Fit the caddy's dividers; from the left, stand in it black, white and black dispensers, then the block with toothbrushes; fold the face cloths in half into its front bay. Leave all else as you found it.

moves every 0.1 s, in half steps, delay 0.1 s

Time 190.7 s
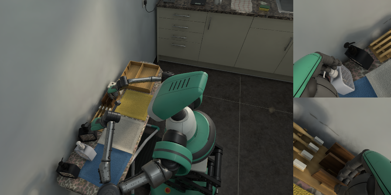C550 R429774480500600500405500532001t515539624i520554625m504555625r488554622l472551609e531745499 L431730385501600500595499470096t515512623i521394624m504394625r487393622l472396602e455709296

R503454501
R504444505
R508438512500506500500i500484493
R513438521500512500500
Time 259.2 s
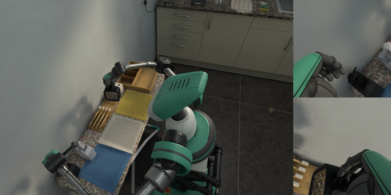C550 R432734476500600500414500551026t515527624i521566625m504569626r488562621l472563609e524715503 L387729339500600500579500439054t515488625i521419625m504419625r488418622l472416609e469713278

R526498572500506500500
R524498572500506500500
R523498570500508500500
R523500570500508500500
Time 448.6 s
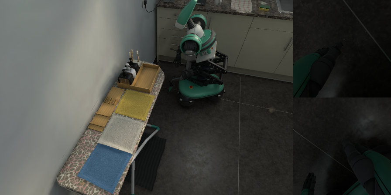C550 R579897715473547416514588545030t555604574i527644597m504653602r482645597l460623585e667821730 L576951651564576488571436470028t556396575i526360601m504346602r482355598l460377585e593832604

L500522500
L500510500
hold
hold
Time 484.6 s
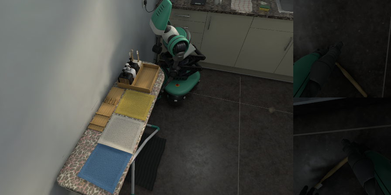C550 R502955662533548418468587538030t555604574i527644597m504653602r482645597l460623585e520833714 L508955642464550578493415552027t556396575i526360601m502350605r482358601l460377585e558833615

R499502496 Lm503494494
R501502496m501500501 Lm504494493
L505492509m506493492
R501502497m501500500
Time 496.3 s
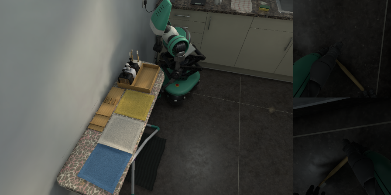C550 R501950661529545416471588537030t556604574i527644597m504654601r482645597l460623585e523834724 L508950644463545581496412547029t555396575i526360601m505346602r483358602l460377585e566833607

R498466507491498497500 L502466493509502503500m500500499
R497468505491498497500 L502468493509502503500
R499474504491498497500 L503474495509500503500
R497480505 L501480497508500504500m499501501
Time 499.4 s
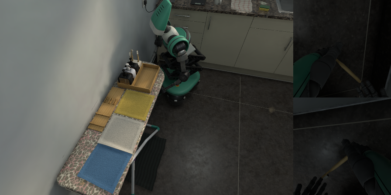C550 R500930666535526410477595519030t556604574i527644597m504654601r482645597l460623585e527829745 L510929639463526589504404529028t555396575i526359601m504347603r483358602l460377585e583829593

Lm500503503 B490508487
Rm501497503 Lm500505505 B482515477
Lm500506506 B475521468
Rm501496504 L499498503503500501500m500499498 B469527460
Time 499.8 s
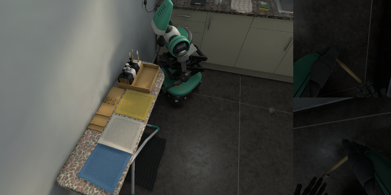C550 R506930667530526408478595520031t556604574i527644597m504655600r482645597l460623585e534829746 L514929640467526591505404529027t555396575i526359601m505350606r483358602l460377585e585829591

Rm500496505 Lm500497496 B464532452
Li500501500m500496495 B459537446
Rm500496506 Li500497496m500498496 B455541440
R501498497 Lm500498496 B452544436
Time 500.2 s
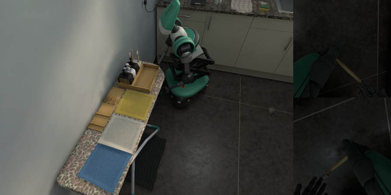C550 R524930671517526405481595523030t556604574i527644597m504654601r482645597l460623585e561829744 L528929643480526595509404528027t555396575i526361602m505348605r483358601l460377585e591829585

Rm500496504 Lm500499496 B450546434
Rm500496504 B450546433
Lm500501497 B450546433
Rm500497503 Lm500499497 B451545434
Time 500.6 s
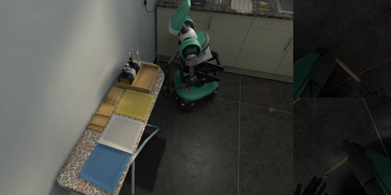C550 R552930670496526404486595526029t556604574i527644597m504652603r482645597l460623585e608829732 L550929642501525597515404525029t555396575i526359601m505346599r483358601l460377585e599829571

Rm500498502 Li500501500m500501501 B453542438
Li501497496 B457539443
Rm500499500 Lm499502504 B462535449
Rm501500500 Lm499502504 B467530456
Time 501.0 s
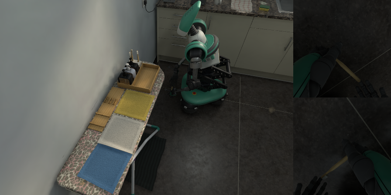C550 R571930666481526405490595528029t556604574i527644597m504651604r482645597l460623585e633829721 L565929639516525596518404522029t555396575i526361602m505345598r483358601l460377585e602829563

B472523464
Li500501500m500503504 B479517473
Rm500499501 Li500497496 B486511482
Lm501503504 B494506492
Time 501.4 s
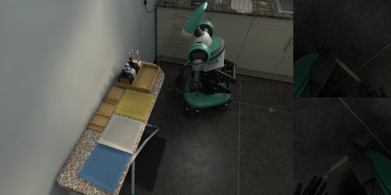C550 R583930663472526407493595529030t556604574i527644597m505653602r482645597l460623585e651829710 L574929636525525594521404520028t555396575i526361602m504346600r483358601l460377585e604829555

Rm499499501 Lm501501501 B498504498
Lm501501502 B499508500
Lm500502502 B498515500
Li500501500m500502503 B498522501
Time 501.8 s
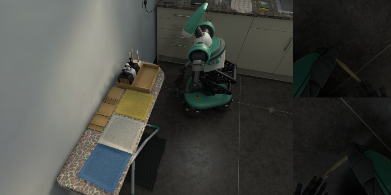C550 R583930659472526408493596529030t556604574i527644597m504653602r482645597l460623585e653829705 L574929633526525593521404520029t555396575i526359600m505346601r483358601l460377585e603829551

Li500497496m500503504 B497528501
Lm500503504 B496534500
Rm500498502 B496541500
B495547500
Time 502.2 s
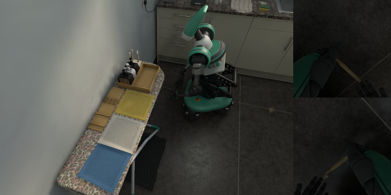C550 R581930648472526408493595529030t556604574i527644597m504654601r482645597l460623585e651829696 L572929621526525593521404520028t555396575i526359601m505347602r483358601l460377585e602829542

Li500501500 B494551500
Rm501498503 Li501498497 B494556500
Li501497496 B493560500
B493564500
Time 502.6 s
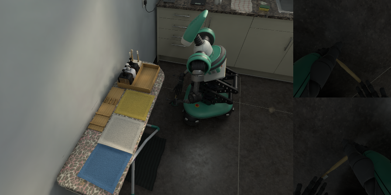C550 R576930626472526408493595529030t556604574i527644597m504654601r482645597l460623585e647829675 L567929599526525593521404520028t555396575i526361602m505347602r483358601l460377585e597829521

B492567500
B492570500
Lm499502502 B492572500
B492574500
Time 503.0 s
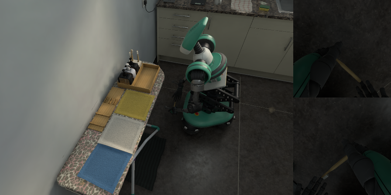C550 R570930594472526408493595529030t556604574i527644597m505654601r482645597l460623585e640829640 L561929568526525593521404520028t555396575i527360601m504347602r483358601l460377585e590829486

Rm500497503 B492574500
Lm500502502 B491574500
B491573500
Rm499498503 B492572500
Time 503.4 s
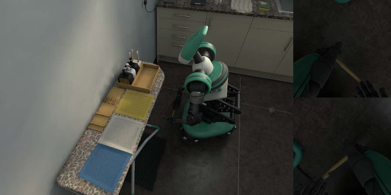C550 R564930567472526408493595529030t556604574i527644597m505653602r482645597l460623585e635829617 L555929541526525593520404520028t555396575i527360601m504347602r483358601l460377585e585829463

Lm501502502 B493570500
B492568500
Rm500498502 B492565500
Lm500502503 B493561501
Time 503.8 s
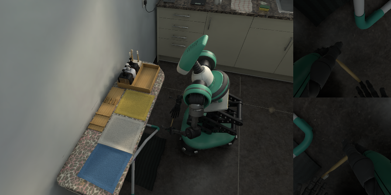C550 R558930539472526408493595529030t556604574i527644597m504654602r482645597l460623585e629829588 L550929512526525593520404520028t555396575i527360601m504347601r483358601l460377585e579829434

Rm501498502 B494557500
Rm501498502 B494552500
B495547500
Rm500497502 B495541500
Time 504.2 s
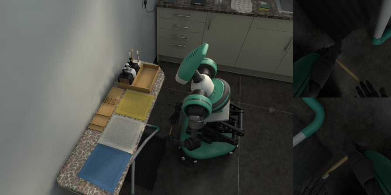C550 R553930514472526408493595529030t556604574i527644597m504654602r482645597l460623585e623829560 L544929487525525593521404520029t555396575i527360601m504346602r483358601l460377585e574829406

Rm500497503 Lm500502502 B496536500
B497530500
B498523500
Rm500497503 B498516500
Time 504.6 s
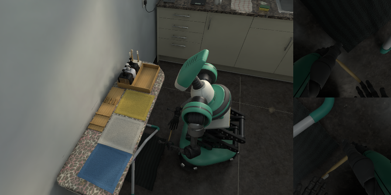C550 R551930502472526408493595529030t556604574i527644597m504653602r482645597l460623585e621829549 L542929475526525593521404520029t555396575i527360601m504346602r483358601l460377585e572829395

Lm500503503 B498509500
hold
Rm500497504
hold
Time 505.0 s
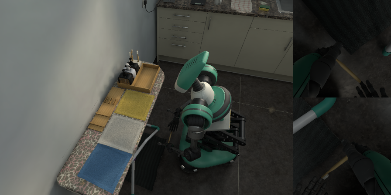C550 R550930499472526408493595529030t556604574i527644597m504653602r482645597l460623585e621829545 L542929472525525593521404520028t555396575i527360601m504347602r483358601l460377585e571829391

Rm500497504
Rm500498502
hold
hold
R502492499500500500500 L502492499500500500500
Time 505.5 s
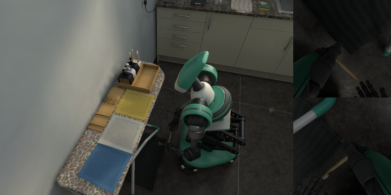C550 R550930499472526408493595529030t556604574i527644597m504653602r482645597l460623585e621829545 L542929472526525593521404520028t555396575i527360601m504347602r483358601l460377585e571829391

R502478499 L502478499
R503462501m501498502 L502460499m500502503
R502448499 L502448499
R500438500 L500440500
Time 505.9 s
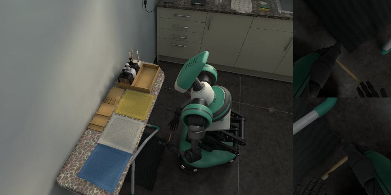C550 R551923499472527408493595530029t556604574i527644597m505652603r482645597l460623585e625827549 L542922472525526593521404521028t555396575i527360601m504347603r483358601l460377585e572826385

R502436499m500499502 L501436502
R500438500 L501436502m500501501
R500442500m500499501 L501442502
R500452500m499500500 L500452500
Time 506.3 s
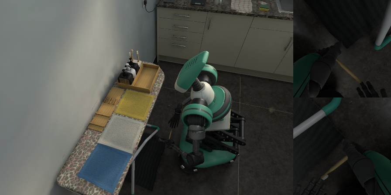C550 R551911499472527408493595530029t556604574i527644597m505653603r482645597l460623585e630823554 L542911472525526593521405521028t555396575i527360601m504348603r483358601l460377585e573822378

R500466500 L500466500m499500500
R500482500 L501480502
hold
Rm501500500 Lm500500499
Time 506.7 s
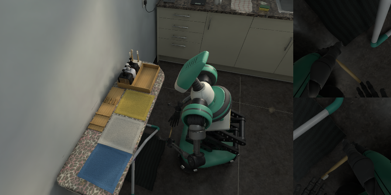C550 R551905499472526408493595529030t556604574i527644597m504653602r482645597l460623585e632820557 L542905472525526593521404521028t555396575i527359601m504347603r483358601l460377585e574820375

R499500498500500500500
Rm500500499 L500500500
Rm500499500
Lm501500500
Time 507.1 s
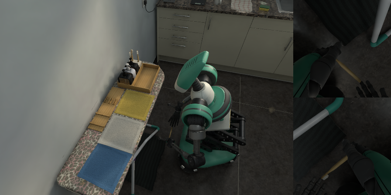C550 R551905499472526408493595529030t556604574i527644597m504653602r482645597l460623585e632820557 L542905472525525593521404521028t555396575i527359601m504347602r483358601l460377585e574820375

hold
R500496500m500501500 L499500498
R498494501 L501500497
hold
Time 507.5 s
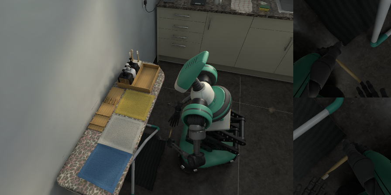C550 R550905499472526408493595529030t556604574i527644597m504654601r482645597l460623585e632820557 L542905472526525593521404520028t555396575i527359601m505347602r483358601l460377585e574820375

Rm500499501
R500498500
hold
hold
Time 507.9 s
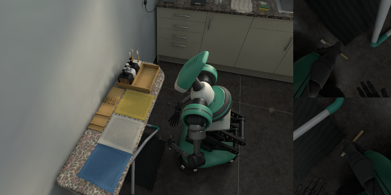C550 R550905499472526408493595529030t556604574i527644597m504653602r482645597l460623585e632820557 L542905472525525593521404520028t555396575i527359601m505347602r483358601l460377585e574820374

hold
hold
R500498500 L500498500
R498492501 L498492501
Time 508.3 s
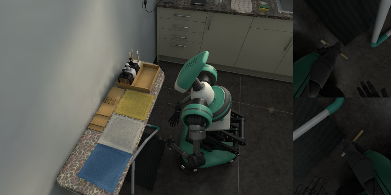C550 R550905499472526408493595529030t556604574i527644597m504653602r482645597l460623585e632820557 L542905472525525593521404520028t555396575i527359601m505347602r483358601l460377585e574820374

R496482501e500486500 L496482499e502486499
R496476501501500502500e498476501 L496474499501500502500e506478504
R496470499e496468499 L496470501e509472510
R500468500e496464499 L500468500e512468511
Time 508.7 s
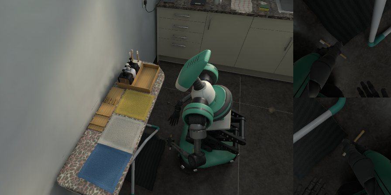C550 R549901499472526408492595529030t556604574i527644597m504653602r482645597l460623585e632817558 L541901472525525593521404520028t555396575i527359601m505347602r483358601l460377585e574817374

R498460501e495454497 L496460501e512460511
R500454500e495448497 L498454501e512454511
R499448498e497446497 L500450500e513452508
R500444500500500500500e500446500 L500446500500500500500e514450504
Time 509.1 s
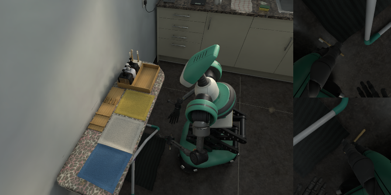C550 R549892499471526408492595529030t556604574i527644597m504653602r482645597l460623585e631808558 L540892472525525593522404520028t555396575i527359601m505347602r483358601l460377585e577809376

R500448500e500448500 L501448502e513452506
R500456500e497450497 L500454500e509454508
R500460500e496452493 L500458500e508454510
R500458500e497452491 L500460500e508454510
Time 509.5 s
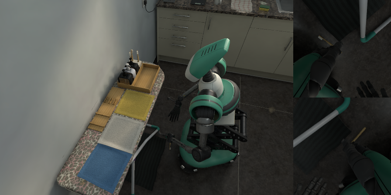C550 R549881499471526408492595529030t556604574i527644597m504653602r482645597l460623585e631797557 L540881472525525594522404520028t555396575i527359601m505347602r483358601l460377585e579799378

R500458500e497452492 L502458499e509454510
R500456500e498452494 L502456499e509454508
R500458500e497452492 L500458500e508456510
R501458497e499452492 L501458502e508454510
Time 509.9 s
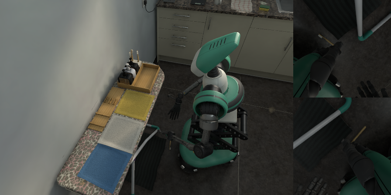C550 R549872499471526408492595529030t556604574i527644597m504653602r482645597l460623585e631787556 L540872472525525594522404520028t555396575i527359601m505347602r483358601l460377585e581790380

R500458500e497452491 L502460499e508454510
R501456502e497450492 L499456498e509454508
R502456499e497452492 L500456500e507454508
R502460499e499454490 L500458500e507456508
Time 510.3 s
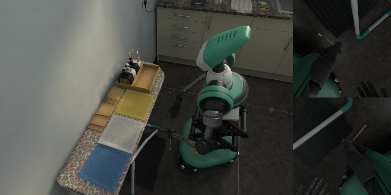C550 R549863499471526408492595530030t556604574i527644597m504653602r482645597l460623585e630777554 L540863472525525594522404520028t555396575i527359601m505347602r483358601l460377585e583780382

R500460500e497454491 L500460500e508456510
R500460500e497454491 L500460500e508456510
R500456500e498452494 L502456499e507454508
R502456499e500452494 L502456499e506454506
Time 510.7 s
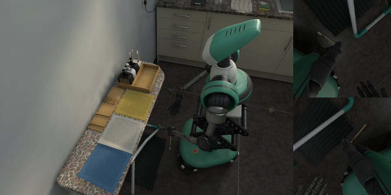C550 R549855499471526408492595529030t556604574i527644597m504653602r482645597l460623585e630767552 L540855472525525594522404520028t555396575i527359601m505347602r483358601l460377585e584771384

R502458499e499454492 L500458500e507456508
R501460497e499456492 L500460500e505456509
R502460499e497456492 L502460499e507458508
R500456500e498454494 L502456499e506456506
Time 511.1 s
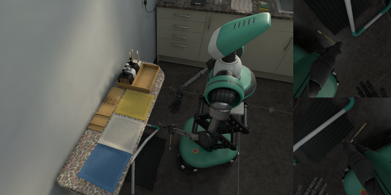C550 R549846499471526408492595529030t556604574i527644597m504653602r482645597l460623585e630758551 L541846472525525593522404520028t555396575i527359601m505347602r483358601l460377585e585762385

R502458499e498454494 L502458499e506456506
R502456499e498454494 L500456500e506456506
R500458500e497456492 L500458500e505456509
R500456500e497454492 L500456500e504456507
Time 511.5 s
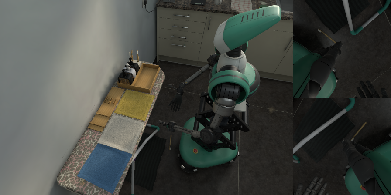C550 R549837499471526408492595530030t556604574i527644597m504653602r482645597l460623585e630748550 L541837472525525594522404520028t555396575i527359601m505347602r483358601l460377585e587753387

R502456499e498454494 L502458499e504456507
R502458499e498454494 L502456499e506456506
R502458499e497456492 L502458499e505456509
R500456500e498454494 L500456500e504456507
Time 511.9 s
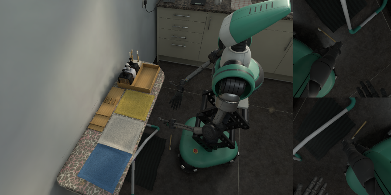C550 R549827499471526408492595530030t556604574i527644597m504653602r482645597l460623585e629736548 L541827472525525593522404520028t555396575i527359601m505347602r483358601l460377585e588741389

R502458499e498454494 L500458500499500498500e505456509
R502456499499498498500e497454497 L502456499e506456506
R502456499e497454497 L502456499e506456504
R500456500e499454496 L502458499e506456504
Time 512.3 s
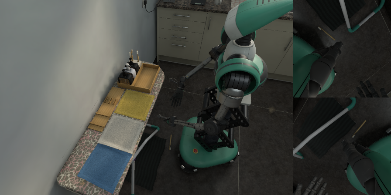C550 R550819499472526408493595529030t556604574i527644597m504653602r482645597l460623585e629729547 L541819472525525593521404520028t555396575i527359601m505347602r483358601l460377585e589734390

R502460499500500500500e498456494 L502460499e505458509
R502458499e499454496 L502458499e505458509
R500460500e496454495 L500460500e505456509
R500464500e493456492 L500464500e502458512
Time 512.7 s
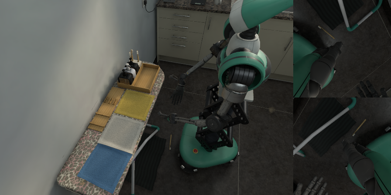C550 R550809499472526408493595529030t556604574i527644597m504653602r482645597l460623585e629717546 L541809472525525593521404520028t555396575i527359601m505347602r483358601l460377585e590723392

R500470500e492460488 L500470500e501460516
R500476500e495468491 L500476500e502470514
R500484500e497480497 L500484500e503482508
Re499492503 Le505494503
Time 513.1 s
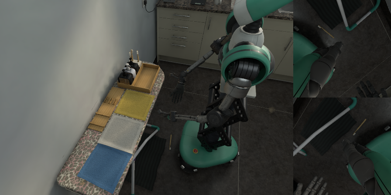C550 R550805499472526408493595529030t556604574i527644597m504653602r482645597l460623585e628711544 L541805472525525593521404520028t555396575i527359601m505347602r483358601l460377585e591717394

R500496500 L500496500
hold
hold
hold
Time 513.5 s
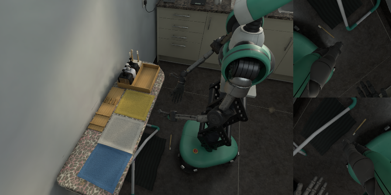C550 R550804499472526408493595529030t556604574i527644597m504653602r482645597l460623585e627710545 L542804472525525593521404520028t555396575i527359601m505347602r483358601l460377585e591716394

L500498500 B500500501
B498494509
B496485524
B494477536
B494477537
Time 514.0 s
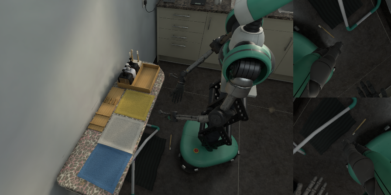C550 R550804498475527407492595530030t556604574i527644597m504653602r482645597l460623585e626710547 L542805471523525594520404520028t555396575i527359601m505347602r483358601l460377585e595716396

B496484525
hold
hold
hold
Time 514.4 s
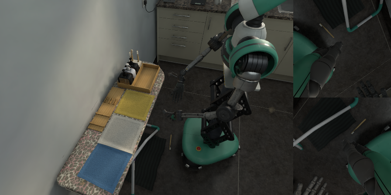C550 R552804500481526405490595528030t556604574i527644597m504653602r482645597l460623585e624710553 L546804472515526595519404523028t555396575i527359601m505347602r483358601l460377585e603716399

hold
hold
hold
hold
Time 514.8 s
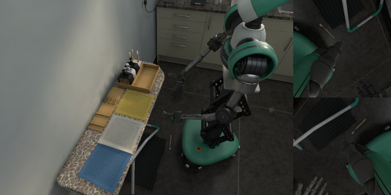C550 R551804498482526405490595528030t556604574i527644597m504653602r482645597l460623585e623710553 L546804471516525596519404522028t555396575i527359601m505347602r483358601l460377585e603716399

hold
hold
R500500500 L500502500
R501506502 L501506502e503506501
